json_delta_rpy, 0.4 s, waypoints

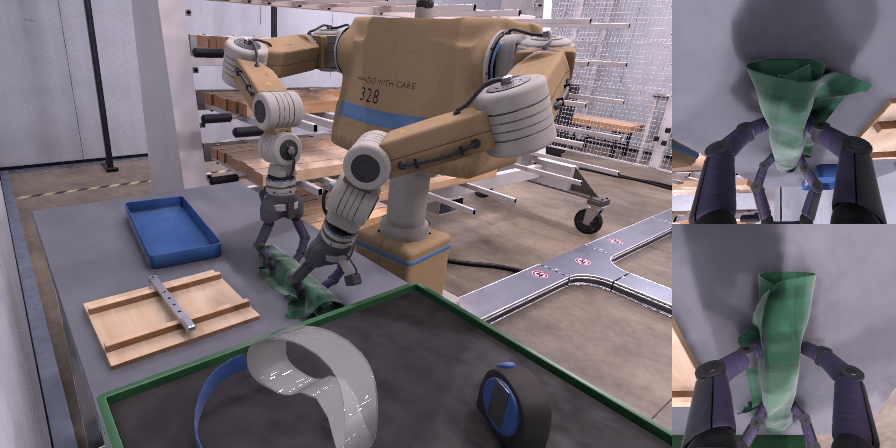R 368 -31 22, 2 8 -100, -98 19 0, 37, tips 0 -28 145, 0 25 145. L 393 91 22, -8 -44 -89, 98 -18 0, 36, tips 0 28 145, 0 -24 146. Base. Camera 904 653 459, -66 -66 -37, -72 69 5

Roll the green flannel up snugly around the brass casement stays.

{"right": {"position": {"x": 0.4, "y": -0.1, "z": 0.1}, "rotation": {"roll": 0.2, "pitch": 0.1, "yaw": 0.5}, "grip": 0.17, "thumb": {"thumb_x": 0.0, "thumb_y": 16.1, "thumb_z": -4.0}, "index": {"index_x": 0.0, "index_y": -23.1, "index_z": -7.8}}, "left": {"position": {"x": 0.2, "y": -0.2, "z": -0.4}, "rotation": {"roll": 0.7, "pitch": -0.1, "yaw": 0.1}, "grip": 0.15, "thumb": {"thumb_x": 0.0, "thumb_y": -17.1, "thumb_z": -4.5}, "index": {"index_x": 0.0, "index_y": 22.9, "index_z": -8.0}}, "base": {"forward": 0.0, "left": -0.1, "turn_left": -0.1}}
